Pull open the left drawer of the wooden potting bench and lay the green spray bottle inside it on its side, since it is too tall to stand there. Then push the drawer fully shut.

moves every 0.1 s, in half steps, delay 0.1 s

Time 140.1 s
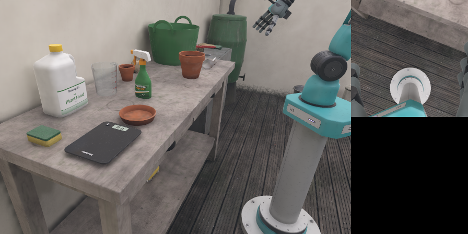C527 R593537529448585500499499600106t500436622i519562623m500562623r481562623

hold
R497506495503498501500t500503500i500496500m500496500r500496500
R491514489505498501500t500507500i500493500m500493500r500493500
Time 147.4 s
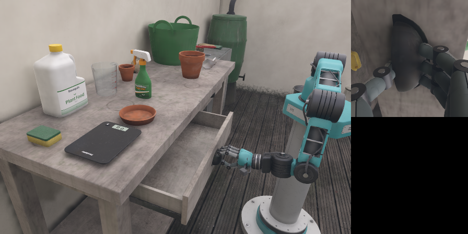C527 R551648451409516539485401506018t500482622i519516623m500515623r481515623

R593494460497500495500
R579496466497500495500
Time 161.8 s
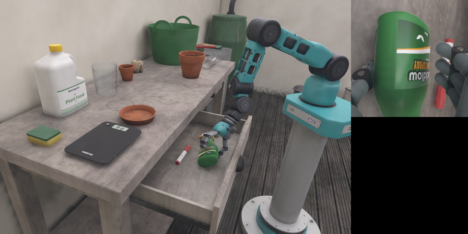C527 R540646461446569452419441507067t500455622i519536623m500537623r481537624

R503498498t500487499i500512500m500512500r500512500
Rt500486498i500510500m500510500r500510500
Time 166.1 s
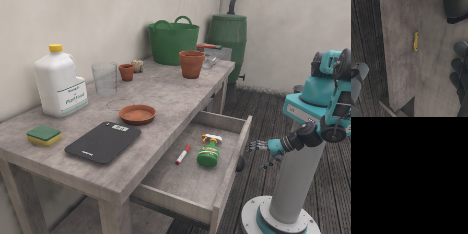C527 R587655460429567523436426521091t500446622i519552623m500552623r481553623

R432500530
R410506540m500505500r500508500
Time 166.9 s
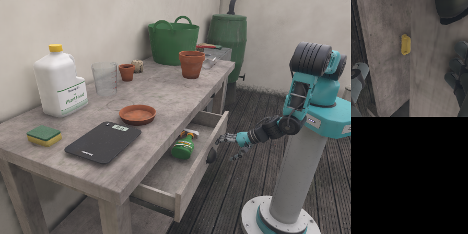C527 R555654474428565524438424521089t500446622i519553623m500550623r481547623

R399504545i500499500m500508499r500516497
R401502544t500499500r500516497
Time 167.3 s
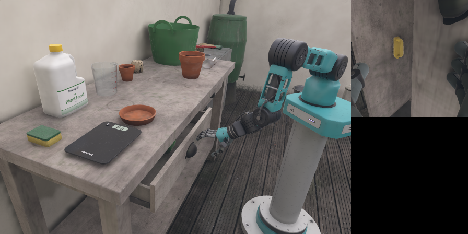C527 R536655482429566524438425521091t500447622i519553623m500552623r481549624

R419502535m500507498r500517496
R434500529
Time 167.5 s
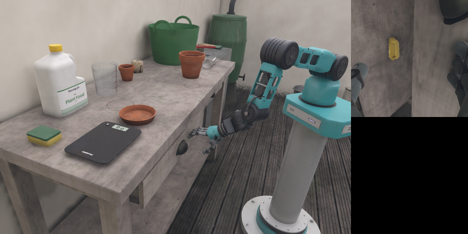C527 R527655486429566524438425521092t500446622i519552623m500553623r481550624

R444500523r500517495
R455500519
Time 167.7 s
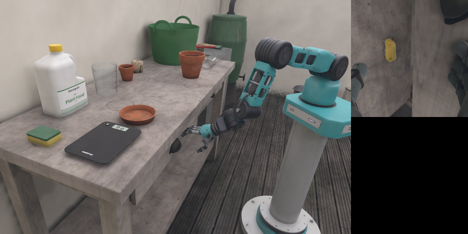C527 R521655489429566524437425521093t500446622i519552623m500554623r481551624

R463500517m500505499r500517495
R472498512r500517495
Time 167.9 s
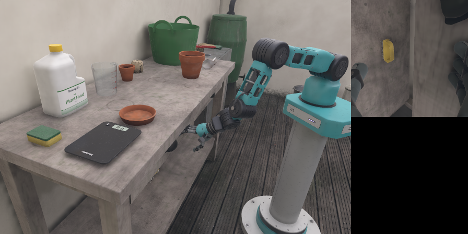C527 R517655490429566524438425521094t500446622i519552623m500554623r481551623

R477498509m500504499
Rr500518495
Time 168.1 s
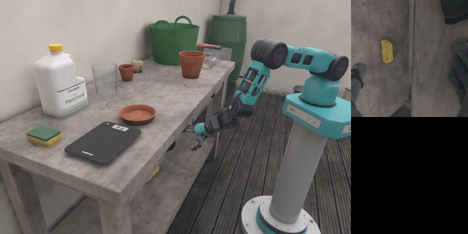C527 R516655491429566524438425521093t500446622i519552623m500554623r481551623

Rr500520495
R482502508r500521494
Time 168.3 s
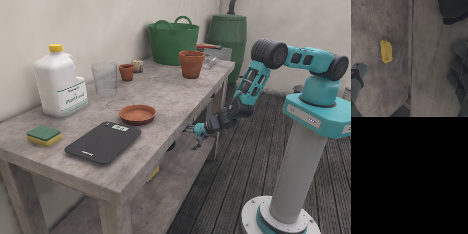C527 R515655491428565525438424521092t500446622i519552623m500552623r481549623

hold
R483502507r500522494
R490500503r500523493
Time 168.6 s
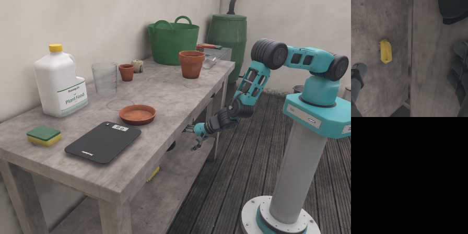C527 R515655491428565525438424521092t500445622i519552623m500552623r481549624

R502496499
R522490490r500523493
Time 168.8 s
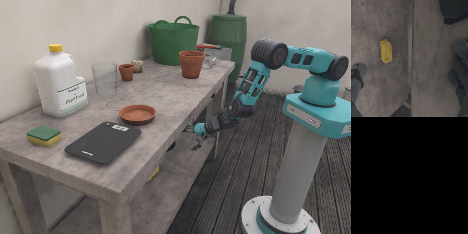C527 R516655491429566525438425521094t500445622i519552623m500554623r481551624

R544484479m500501500r500520493
R563484473m500496501r500501499
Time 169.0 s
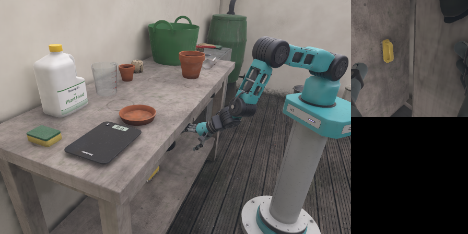C527 R519653490429566524437425521097t500446622i519552623m500557622r481568619

R572482468r500486504
R568484470r500483505
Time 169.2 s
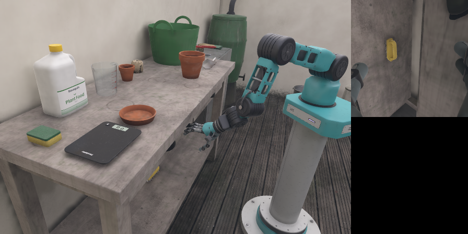C527 R527651486429567523437426521095t500446622i519552623m500556623r481568619

R557484474m500498500
R539490484r500493502
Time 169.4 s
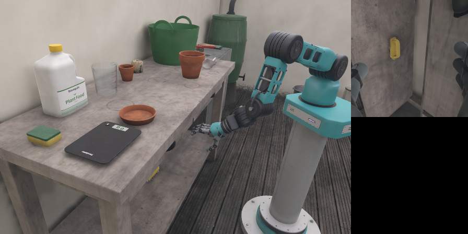C527 R534650483429567523437426521093t500446622i519552623m500554623r481557622

R525494490
R511498496
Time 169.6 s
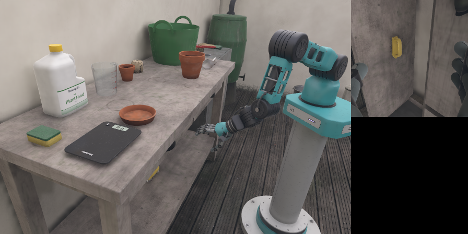C527 R538649482429567523437426521092t500445622i519552623m500553623r481554623

R503500498
hold
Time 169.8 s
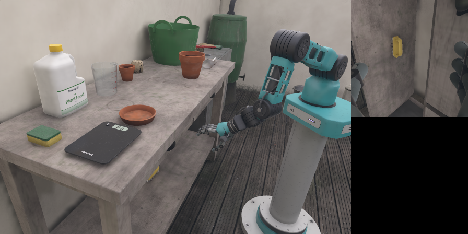C527 R538649481430567523437426522092t500446622i519552623m500553623r481553623

hold
hold
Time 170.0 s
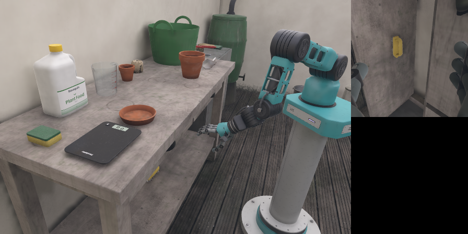C527 R539649481430567523437426522092t500446622i519552623m500553623r481553623

hold
hold
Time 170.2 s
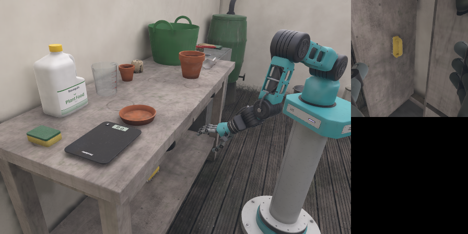C527 R539649481430567523436426521092t500446622i519552623m500553623r481553623

hold
hold
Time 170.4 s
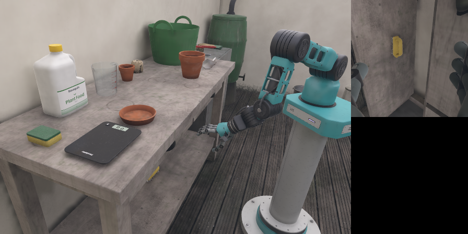C527 R539649481430567523436426521092t500446622i519552623m500553623r481553623

done
